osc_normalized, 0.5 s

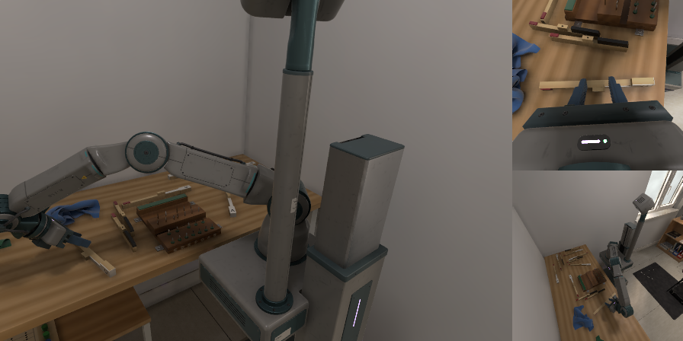R 404 464 68, 19 -67 -72, -96 -28 0, 41. Base. Camera -475 560 649, 70 -58 -41, -62 -78 5

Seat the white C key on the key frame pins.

[0.002, 0.007, -0.019, -0.019, -0.007, -0.080, 0.26, 0.000, 0.000, 0.000]
